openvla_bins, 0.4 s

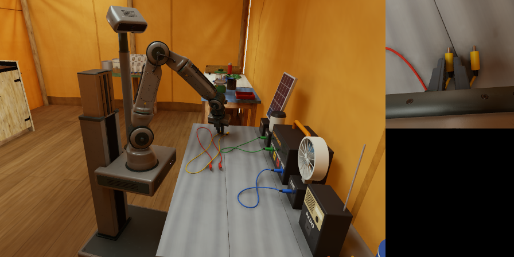R 154 14 1295, 16 66 73, 92 17 -36, 11. Base. Camera 511, 2 -93 -37

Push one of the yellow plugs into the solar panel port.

129 112 122 128 135 131 0 128 128 128
